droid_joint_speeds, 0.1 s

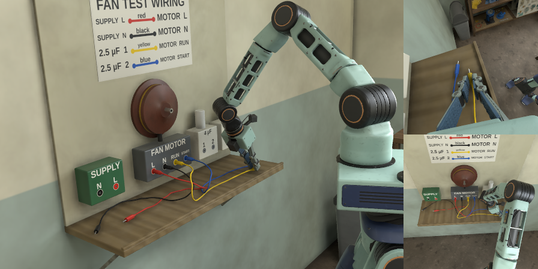R joints 45 48 25 107 -71 56 145, 396 -340 29, -23 -50 -84, -90 43 -1, 11. Torso joints 404. Camera 96 1274 588, 28 -92 -26, -96 -28 -5

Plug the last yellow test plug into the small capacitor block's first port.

[0.04, -0.24, 0.04, 0.40, -0.44, -0.28, -0.19, 1.00, 0.006]
